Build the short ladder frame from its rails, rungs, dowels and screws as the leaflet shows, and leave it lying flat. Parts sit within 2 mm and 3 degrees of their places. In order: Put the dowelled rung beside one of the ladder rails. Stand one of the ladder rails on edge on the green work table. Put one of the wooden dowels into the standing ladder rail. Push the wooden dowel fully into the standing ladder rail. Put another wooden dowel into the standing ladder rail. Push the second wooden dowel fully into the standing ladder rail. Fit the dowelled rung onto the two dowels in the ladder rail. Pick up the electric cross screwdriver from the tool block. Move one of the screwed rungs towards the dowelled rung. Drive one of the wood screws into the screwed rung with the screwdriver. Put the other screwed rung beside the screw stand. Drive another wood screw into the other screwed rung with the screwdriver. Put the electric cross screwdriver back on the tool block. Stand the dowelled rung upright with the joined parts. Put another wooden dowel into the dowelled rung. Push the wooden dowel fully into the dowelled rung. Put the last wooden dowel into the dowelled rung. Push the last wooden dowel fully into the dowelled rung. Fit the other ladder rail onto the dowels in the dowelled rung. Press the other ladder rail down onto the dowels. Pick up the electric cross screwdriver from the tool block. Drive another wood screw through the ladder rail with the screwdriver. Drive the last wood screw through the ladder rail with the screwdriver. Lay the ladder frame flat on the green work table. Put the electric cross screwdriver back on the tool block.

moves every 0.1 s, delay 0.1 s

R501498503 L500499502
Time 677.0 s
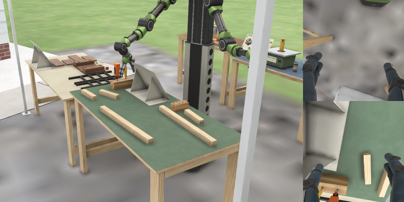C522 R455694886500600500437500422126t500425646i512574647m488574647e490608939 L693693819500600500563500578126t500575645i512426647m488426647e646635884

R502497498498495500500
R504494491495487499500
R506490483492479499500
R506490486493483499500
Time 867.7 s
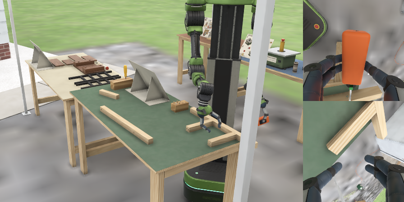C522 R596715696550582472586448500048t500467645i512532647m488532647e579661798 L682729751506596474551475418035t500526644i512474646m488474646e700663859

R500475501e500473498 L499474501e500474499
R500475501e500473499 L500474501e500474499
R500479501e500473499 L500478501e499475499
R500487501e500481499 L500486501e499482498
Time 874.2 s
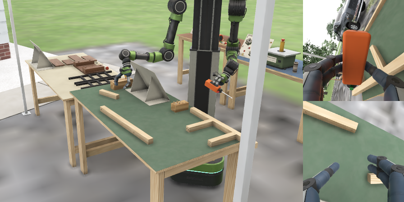C522 R440709857461590479423480560060t500461645i512538647m488538647e530659904 L612688797443515420478592533035t500527645i512474646m488475646e666655920

R461506552498543491500 L497483487509483530500
R463508551497544490500 L499481488509483531500
R466510550497545490500 L501481489509484531500
R470512547496545489500 L502480490509484531500
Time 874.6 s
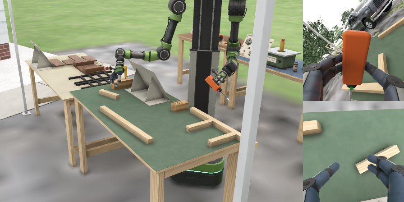C522 R426712875467594496462490592060t500461645i512538647m488538647e523658906 L611682792457506410440573533035t500527645i512474646m488475646e667656920

R473514544496545489500 L503480490510484531500
R477515538495544488500 L504479491510485531500
R481518533494544488500 L504479492510486532500t500466486m500531486
R485520526493543487500 L504479494510487532500
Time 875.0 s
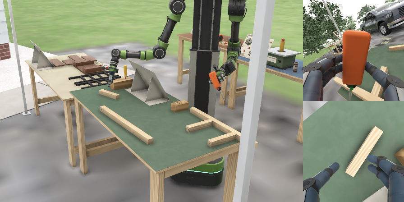C522 R417717889482598505513498599060t500461645i512538647m488538647e515655908 L612675788473504404413541526035t500527645i512474646m488475646e668655919

R487521521493542488500 L503480495511488531500
R491519514493536489500 L503483497510490527500
R494516510494529492500 L503486498508492521500
R498509505496518495500 L502491500504495513500
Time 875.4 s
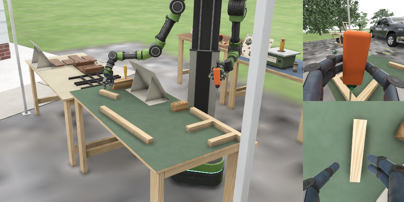C522 R413725894498600501555500583060t500461645i512538647m488538647e509652909 L613669787484508402402507517035t500527645i512475646m488475645e671655919

hold
L501498501500500502500
hold
hold
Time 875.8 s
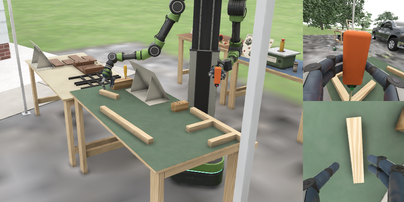C522 R413726895500600500562500579060t500461645i512538647m488538647e508652909 L613668787485509401401501515035t500527645i512475646m488475645e671655919

hold
hold
L502498500
hold
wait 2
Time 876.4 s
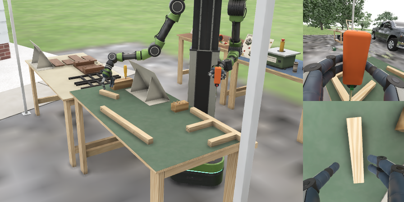C522 R413726895500600500561500579060t500461645i512538647m488538647e508652909 L613668786485509402401501515035t500527645i512475646m488475645e671655919

R504511503
R506523505500501500500
R506533506
R504534505
R503529503
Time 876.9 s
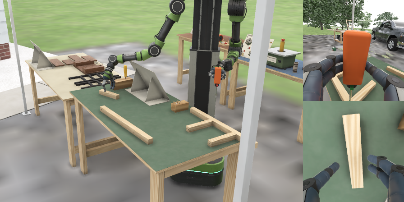C522 R414734896501600500562500578060t500461645i512538647m488538647e507651910 L613668786485509402401502515035t500527645i512475646m488475645e671655919

R503523502
R502513501501500501500 L502499501
hold
hold
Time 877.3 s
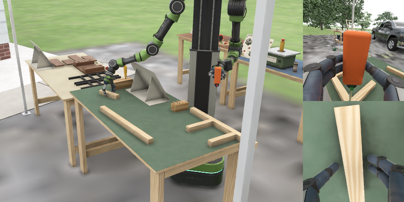C522 R415742897500600500562500578060t500461645i512538647m488538647e504650910 L613668786485509402401502515035t500527645i512475646m488475645e671655919

Rt500504500i500496500m500496500
Rt500505500i500495500m500495500
Rt500505500i500495500m500495500
Rt500505500i500495500m500495500
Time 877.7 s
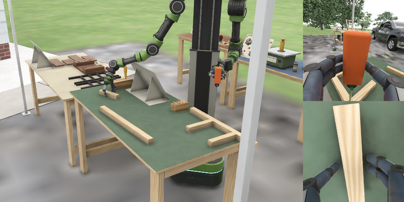C522 R415742897500600501562500578053t500465645i512534647m488534647e504650910 L614668786485509402401501515035t500527645i512475646m488475645e671655919

Rt500505500i500495500m500495500
Rt500505500i500495500m500495500
Rt500505500i500495500m500495500
Rt500505500i500495500m500494500
